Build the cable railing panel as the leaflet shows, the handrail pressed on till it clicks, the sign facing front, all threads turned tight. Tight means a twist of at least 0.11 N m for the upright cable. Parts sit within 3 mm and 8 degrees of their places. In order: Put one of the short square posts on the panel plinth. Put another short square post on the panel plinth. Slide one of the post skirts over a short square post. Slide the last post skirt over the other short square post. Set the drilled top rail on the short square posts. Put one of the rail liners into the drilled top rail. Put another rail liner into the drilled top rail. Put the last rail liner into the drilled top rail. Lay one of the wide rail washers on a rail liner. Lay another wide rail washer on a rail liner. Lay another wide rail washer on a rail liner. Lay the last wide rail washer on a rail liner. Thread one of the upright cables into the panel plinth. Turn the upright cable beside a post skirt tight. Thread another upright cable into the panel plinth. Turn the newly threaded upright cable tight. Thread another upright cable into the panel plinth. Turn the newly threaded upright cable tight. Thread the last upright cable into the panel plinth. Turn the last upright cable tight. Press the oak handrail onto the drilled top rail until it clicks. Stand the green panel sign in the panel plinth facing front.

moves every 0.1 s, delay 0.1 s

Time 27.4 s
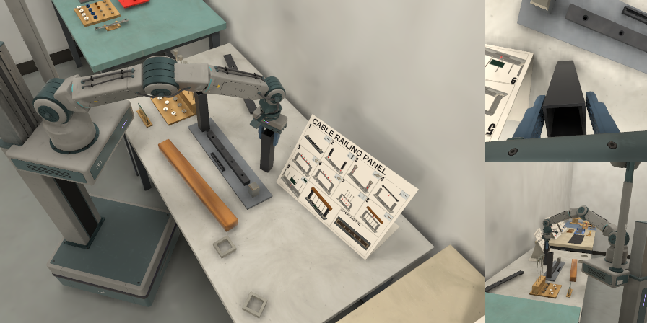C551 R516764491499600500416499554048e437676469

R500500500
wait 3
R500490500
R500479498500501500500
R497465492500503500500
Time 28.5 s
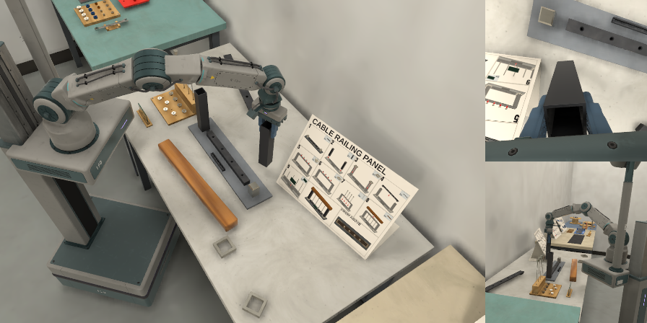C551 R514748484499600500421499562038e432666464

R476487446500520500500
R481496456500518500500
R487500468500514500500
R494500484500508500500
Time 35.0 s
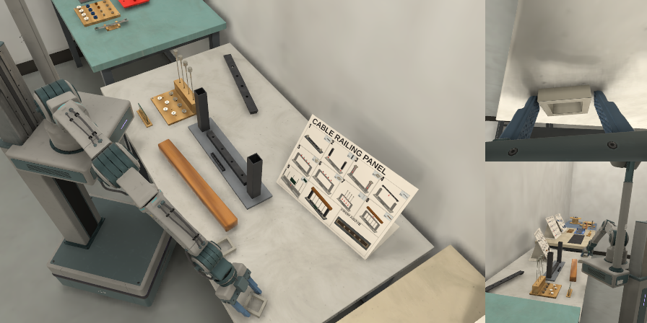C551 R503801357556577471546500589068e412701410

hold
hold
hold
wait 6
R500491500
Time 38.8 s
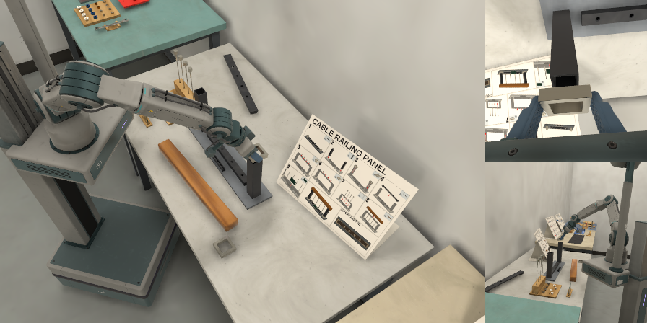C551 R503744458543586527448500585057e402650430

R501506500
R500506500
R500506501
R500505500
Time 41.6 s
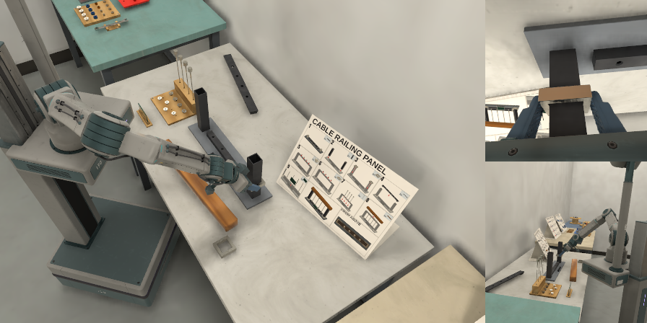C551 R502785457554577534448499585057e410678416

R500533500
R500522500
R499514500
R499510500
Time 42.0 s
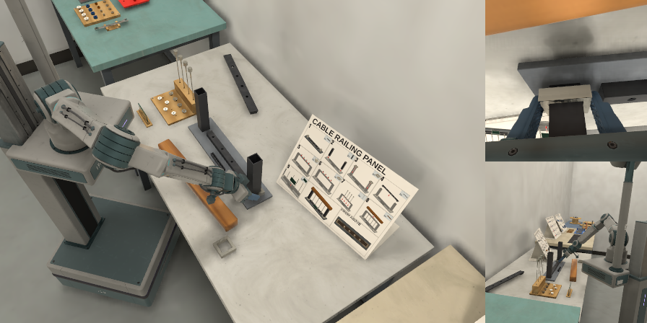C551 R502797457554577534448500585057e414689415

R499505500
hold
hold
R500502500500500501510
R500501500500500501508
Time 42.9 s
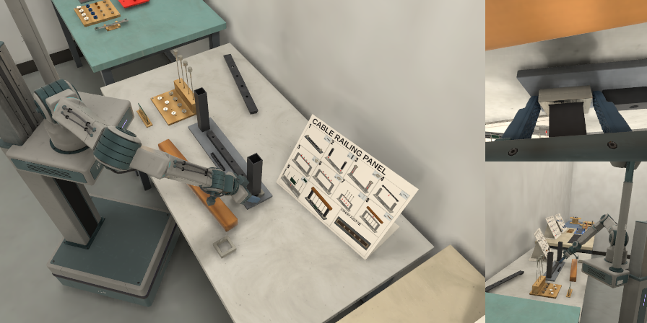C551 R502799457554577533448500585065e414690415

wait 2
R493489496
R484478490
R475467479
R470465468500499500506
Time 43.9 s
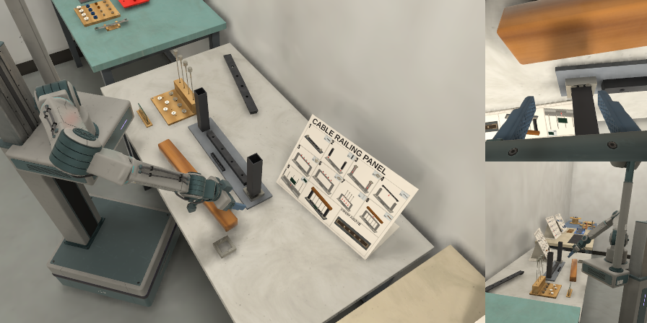C551 R487783438554577534447500585077e392681402

R480511439
R483515443501499500503
R487516454
R491513468500499500500
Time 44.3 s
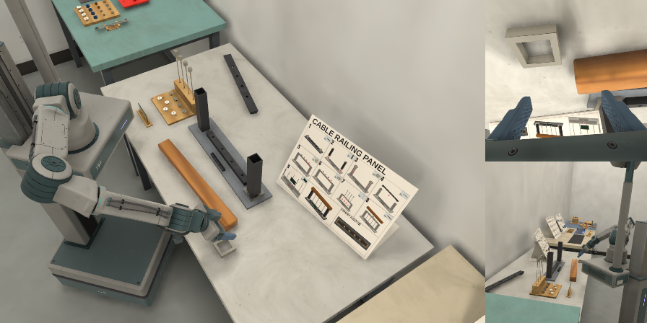C551 R480787413553577535445499584086e374694391

R495508484
hold
R500500499
hold
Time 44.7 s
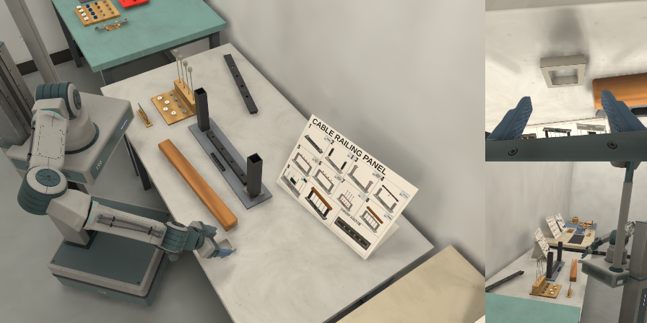C551 R477790404553577536444499583086e371700390

R500502499500501500497
R500512500
R500522501500500500485
R501526501
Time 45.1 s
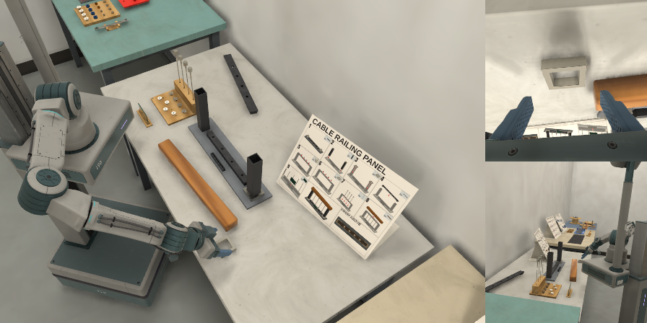C551 R477792404553577535445499584083e371701390

R500524501
R500515500
R500506500
hold
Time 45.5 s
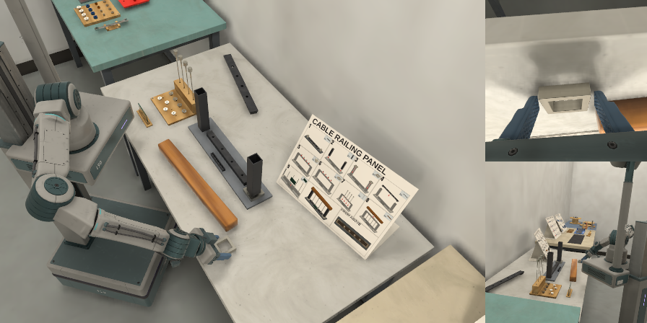C551 R477801404553577536445499583068e373708389

R500500500500500500477
hold
hold
hold
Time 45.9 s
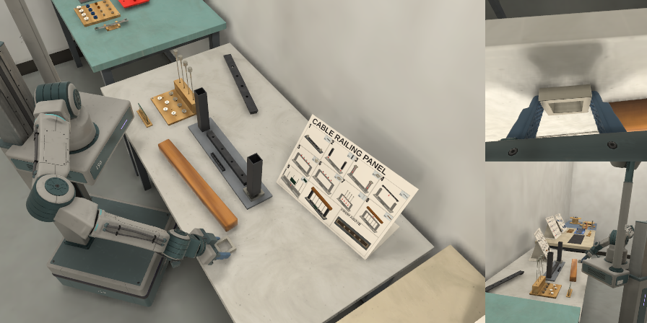C551 R477801404553577536445499583057e373708389

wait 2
Re503495501
Re509486503
R500500501e515481505
Re515480506
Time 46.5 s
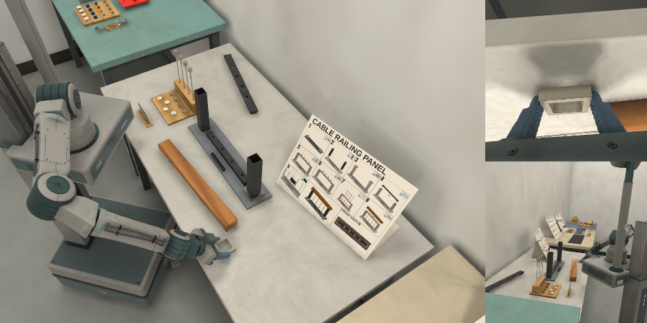C551 R477801404553577536445499583057e375706390

Re515483506
Re516483507
Re516483508
R499501500499499501500e515485508
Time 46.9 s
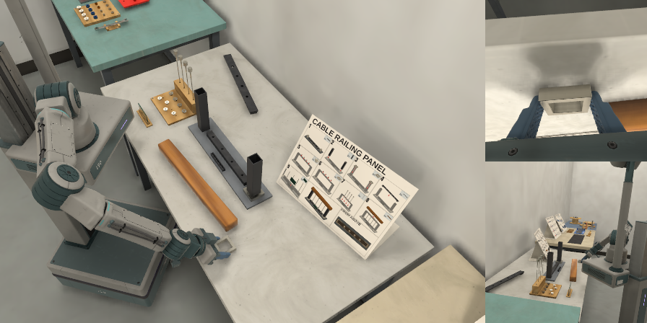C551 R477801404554577536445499584057e381699393

Re517486509
Re518486510
Re519486511
Re520487512
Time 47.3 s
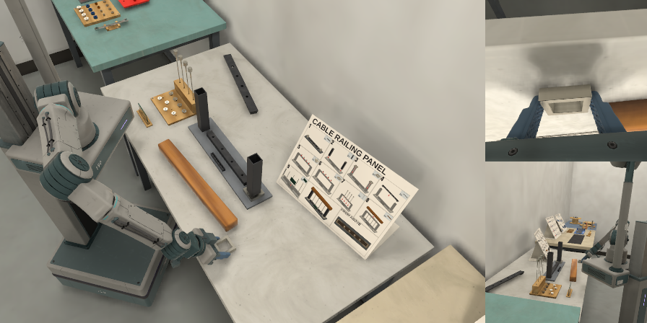C551 R477801404553577536445500583057e387693396

R499501501e521486514
R499502501e523488515
Re524488517
Re525490518
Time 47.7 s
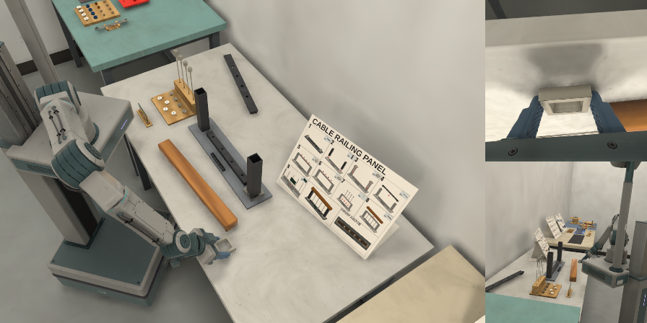C551 R477801404554576536445500583057e395688401

Re524492518
hold
hold
R500502501500500501500
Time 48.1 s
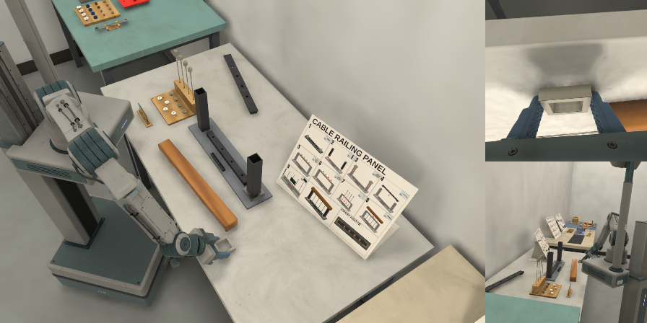C551 R478801404554576536445500583057e403684407

hold
hold
R500493501
R500483501
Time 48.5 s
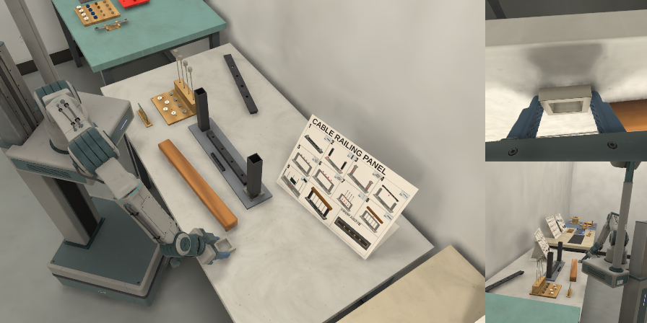C551 R477801404554576536445500583057e403684408

R501467502499500501500
R500456505500499501500
R500447512500497501500
R499445522500495501500
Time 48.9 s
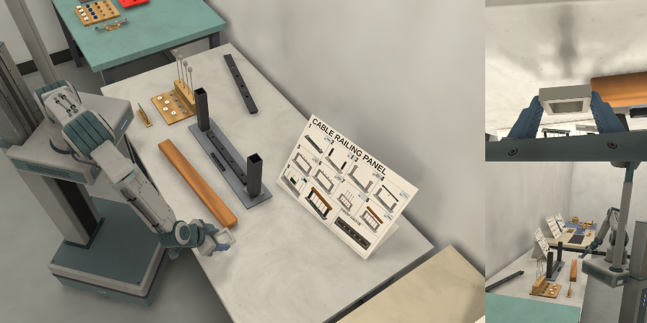C551 R478786405553577535444500583057e402674411

R498451537500492501500e497456529
R496460549500489501500e499462530
R495469556500486501500e500468529
R494474560500484501500
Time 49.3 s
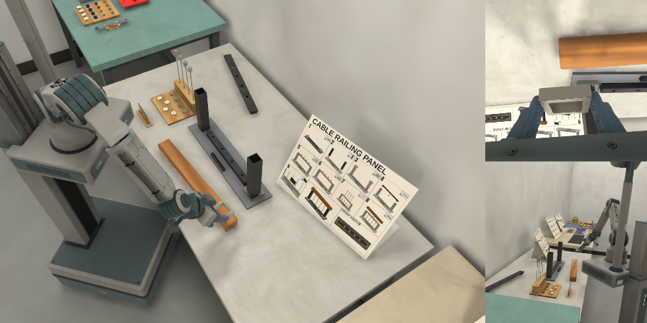C551 R476767421547578541435500576057e400655423

R492478562499481501500
R491479562499478502500
R490480562499477502500
R490482562499477502500
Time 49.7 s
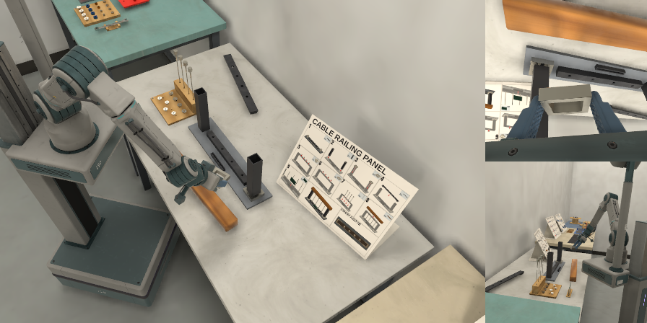C551 R472758447532580551416499554057e400645434

R490484563499479501500
R491484563499481501500
R491484562498482501500
R491484562498482500500e503488532
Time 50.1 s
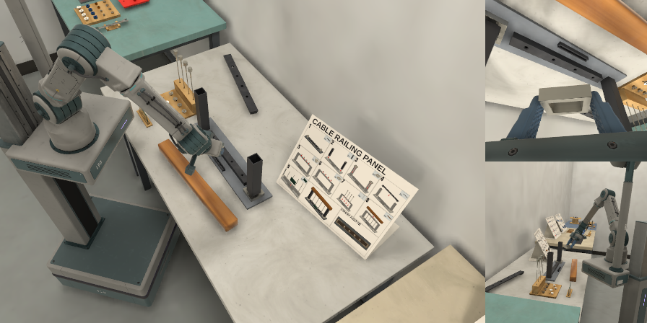C551 R467751473515581556404498528057e401639446

R491484562499482500500e503490532
R491484561499482500500
R490484561499481501500
R489485561499480500500
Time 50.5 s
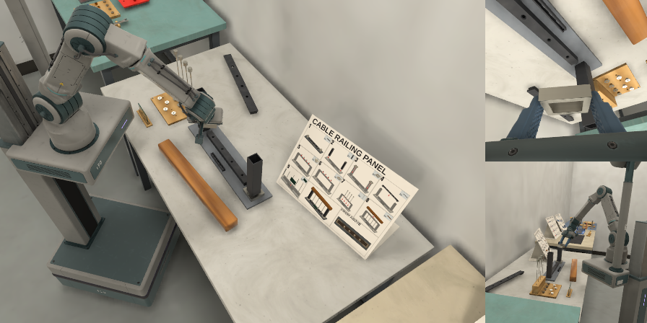C551 R463745499500583556400499502057e402634459

R488488562499479500500
R488492561498478500500
R487499560498477500500
R487506556499477499500
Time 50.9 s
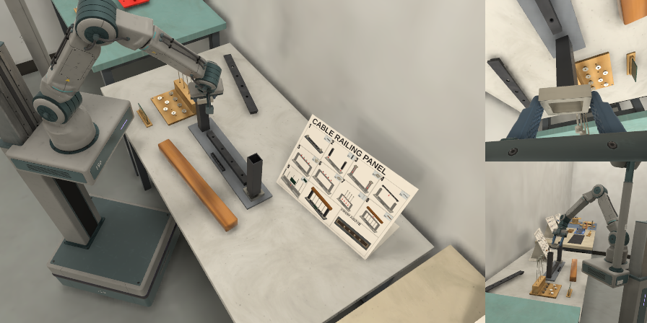C551 R458740524483584551404498471057e405634470

R489509544499481499500
R493509530499487499500
R496505515500493499500
hold
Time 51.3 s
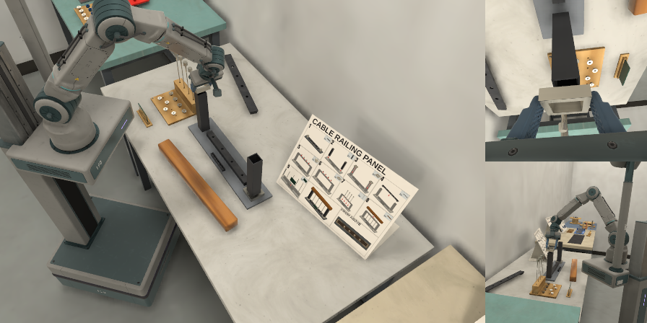C551 R453744541472585544415498448057e411638480

hold
hold
R500500500
R499502500
R498504499
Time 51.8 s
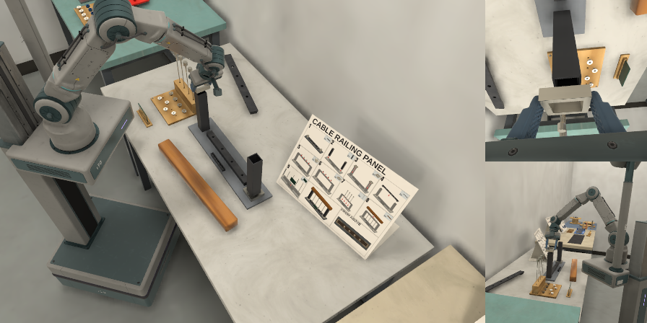C551 R453744541472585544415499447057e412638480

R497505499
R498505500501500500500
R499505500
R500506499
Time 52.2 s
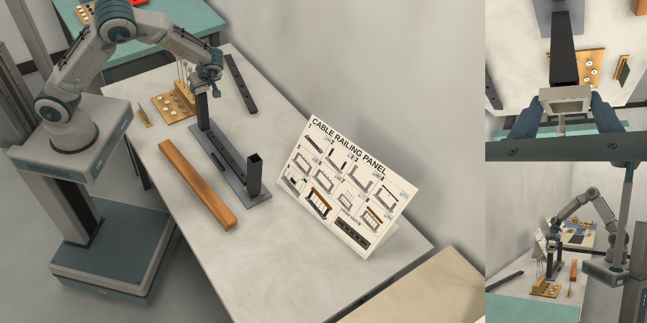C551 R452746541472585544415499447057e413639480

R501505498
R502503497
R502501497502500501500
R501501498505500503500
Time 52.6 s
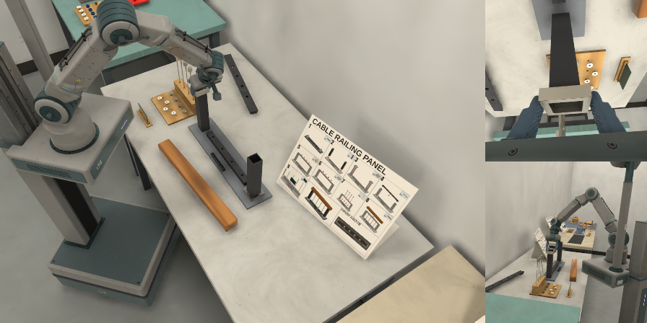C551 R453748540472585544415499447057e414640479

R501502498508500505500
R501504499508500505500
R500505500506500504500e508509493
R499505501504500502500
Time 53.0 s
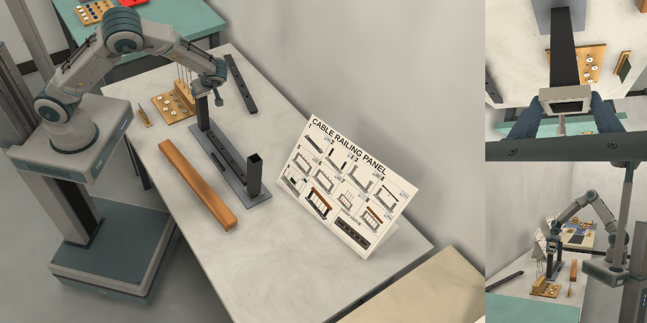C551 R453749540467579552415499447057e418644474

R499503501503500501500
hold
hold
R500499500
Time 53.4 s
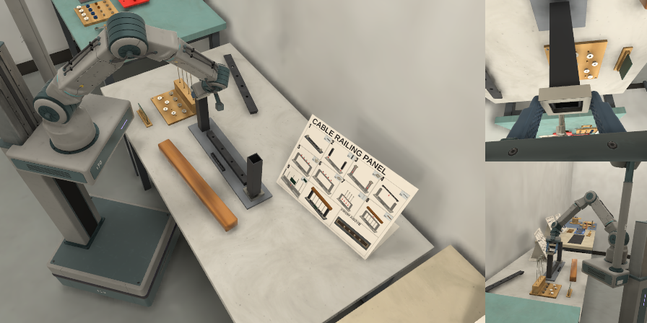C551 R453751540465576555415499447057e419646473

R500500500
R500508500
R499518500
R499530500
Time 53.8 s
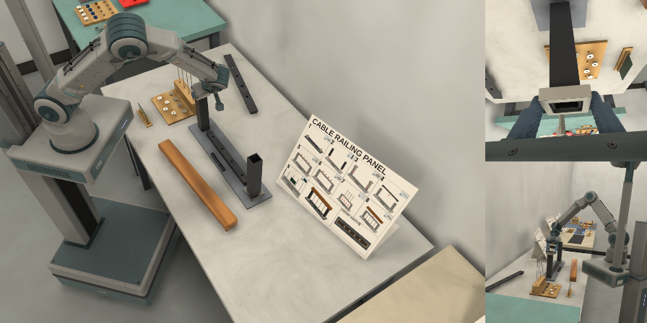C551 R453752540465576555415499447057e420647473

R500539500
R500544500
R500545500
R499545500
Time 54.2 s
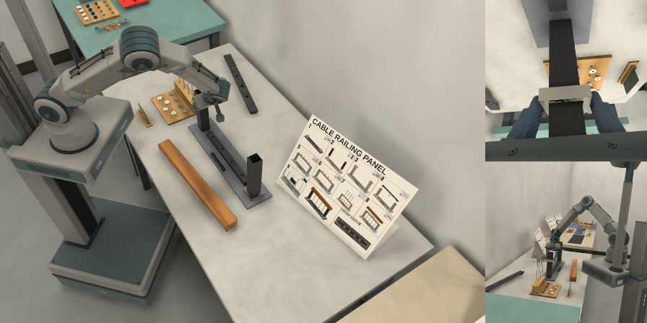C551 R453767540465576555415499447057e428657472

R499546500e518532503
R499545500
R499543500
R499534500
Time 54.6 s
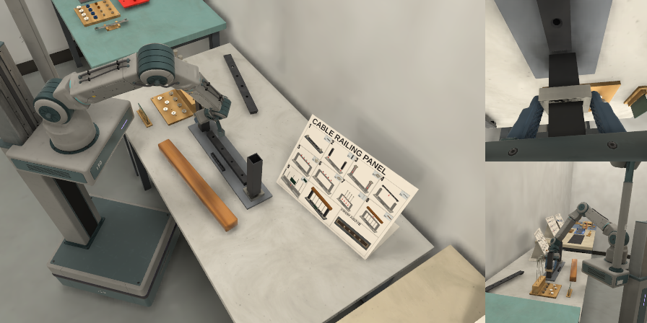C551 R453786540465576555415499447057e435671473

R499524501
R499515501
R499510501
R499506501
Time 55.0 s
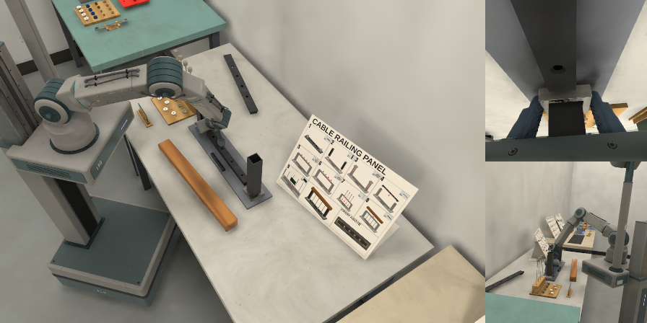C551 R453797540465576555415499447057e439680473

hold
hold
R499502501500500500510
R499501501500500500508
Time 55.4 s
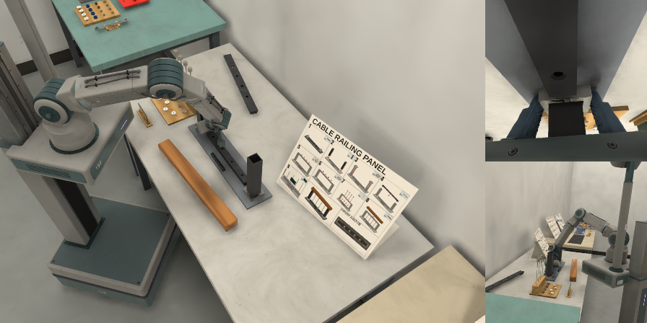C551 R453798540465576555415500447057e439681473

hold
hold
R500499500
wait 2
R504491493
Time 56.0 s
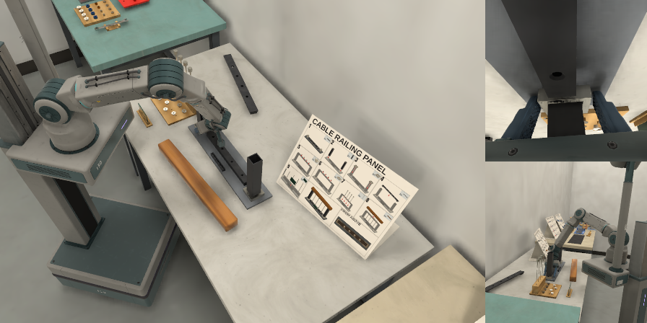C551 R453798540465576555415500447065e439681473

R508482487
R517472480498502499500
R525467479496504499500
R540471488491510496500
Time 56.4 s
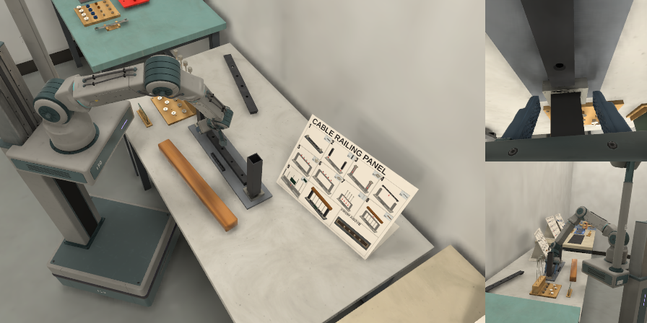C551 R456792536466577555414499448065e437675471

R551481501485515494500e493477536
R557493513482518493500e497488554
R557501520480519493503
R555508524480519494500
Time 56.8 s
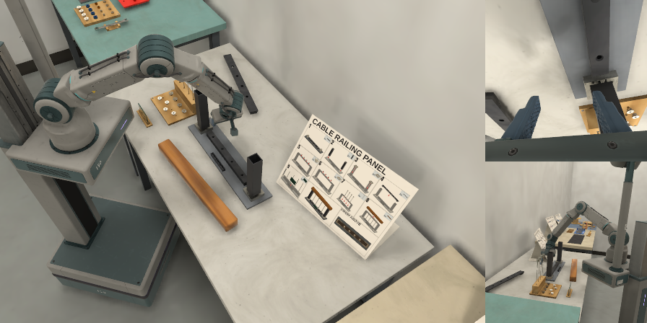C551 R476783534482588545406498466065e434666483

R553512526479519496500
R549516525478520498500
R545516523478520498500
R535513518482516499500
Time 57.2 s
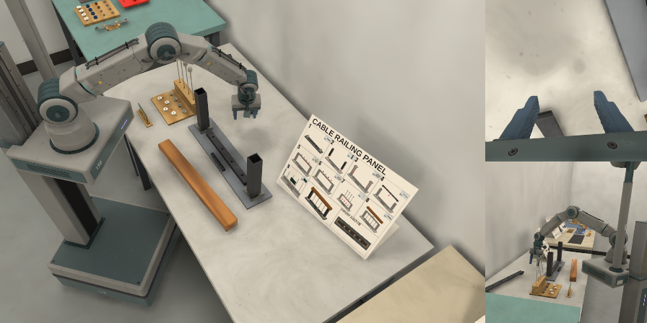C551 R498787545496598520400497493068e434677510

R524510513487512499500
R512506506493507499500
hold
hold
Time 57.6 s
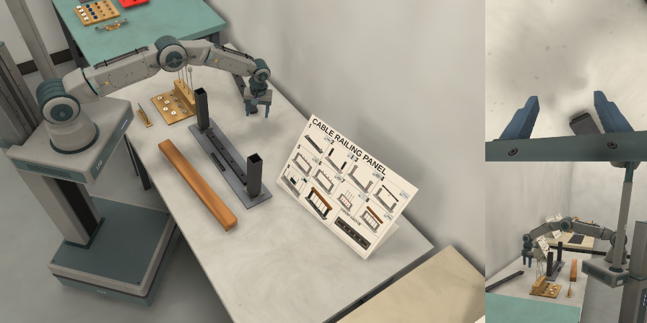C551 R508791551499600501401499512068e434696523

hold
hold
hold
B501500504
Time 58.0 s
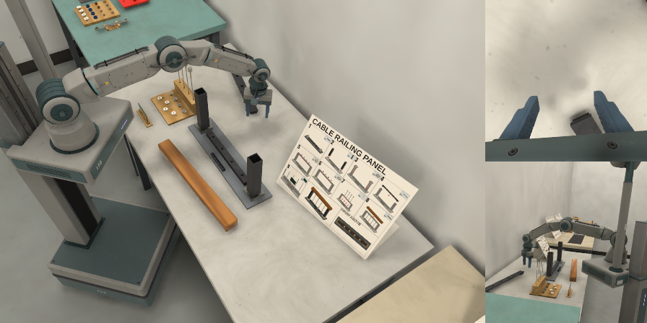C551 R508791551499600500401499512068e434696523

B505500516
B512500533
R500500501 B518501553
R500500502 B522502569
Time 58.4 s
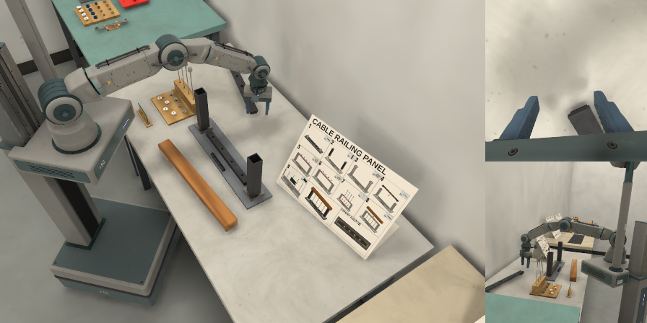C551 R509791557499600501400499508068e435696526

R499500503500499500500 B525502581
R499500502 B527503585
B528503586
B526503581
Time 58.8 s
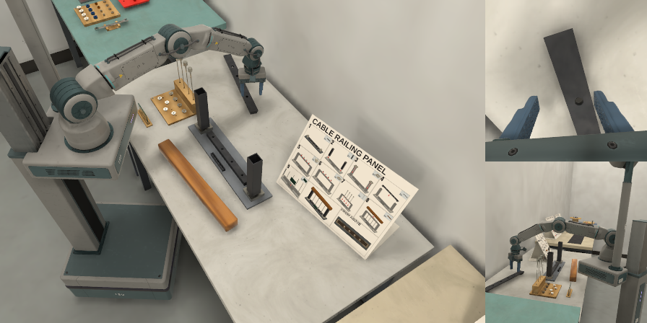C551 R501791588499600501401499487068e436696542

B522503570
B517502555
R500499499 B512502536
R501500498
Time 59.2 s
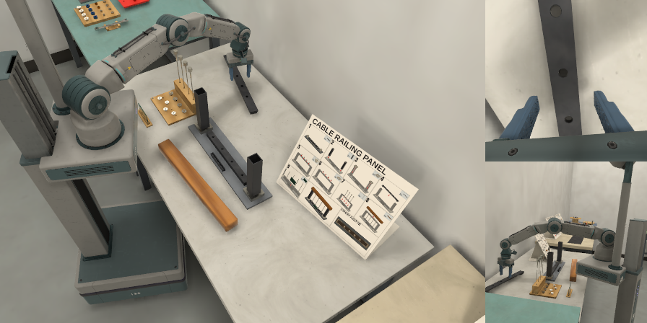C551 R489791614499600500405499470068e432696558

hold
R501499498500501500500
hold
hold
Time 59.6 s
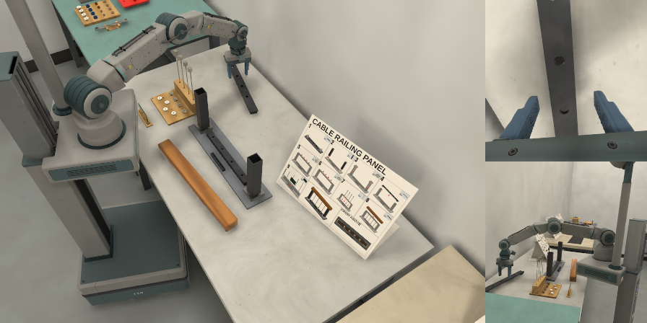C551 R488791616499600500405499469068e431696560

hold
hold
hold
hold
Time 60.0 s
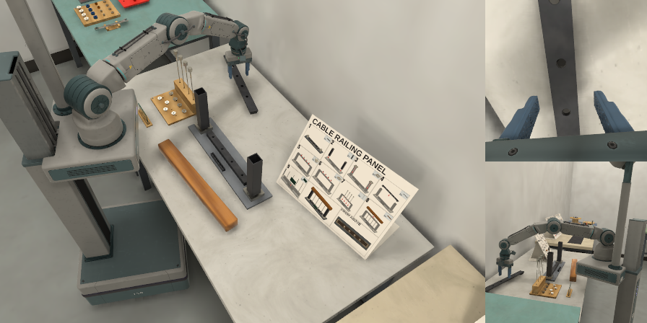C551 R488791616499600500405499470068e432696560

R502511499500500500497 B500500500
R503522498500500500480
R502528497
R501523499
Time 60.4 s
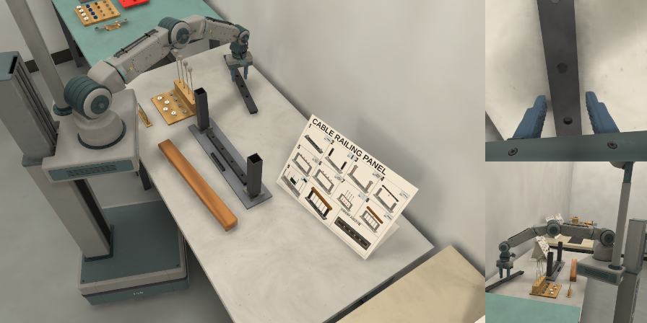C551 R489797615499600500405499470048e433700560

R500514499
hold
hold
R500499500500500500477
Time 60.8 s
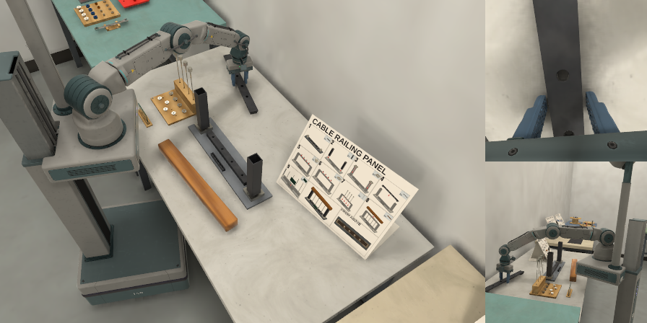C551 R489802615499600500405499470048e433705560

R500500500
hold
hold
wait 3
R500491500
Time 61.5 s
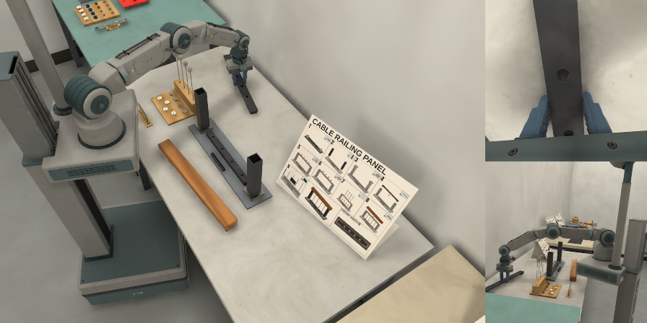C551 R489802615499600500405499470038e433705560

R500481498
R500468490500499499500
R498460479
R497457466500498500500
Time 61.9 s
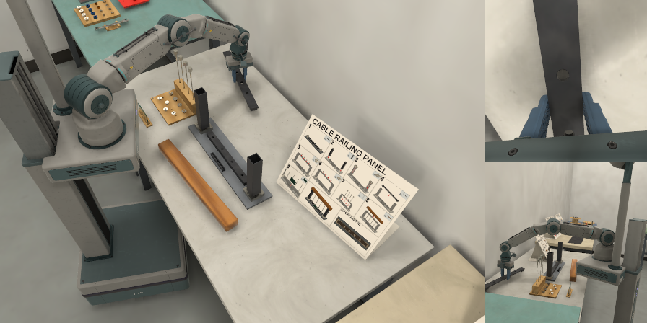C551 R489793612500600500405500469038e433697559

R495458456
R494460450500497501500
R494460449e491445474
R495461448499498500500
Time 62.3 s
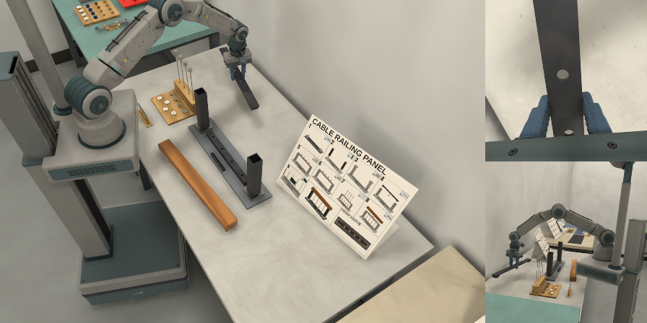C551 R487777594499600501406500466038e431671551

R495462448499498500500
R495463446499498500500
R495465445500498500500
R495468444500497500500
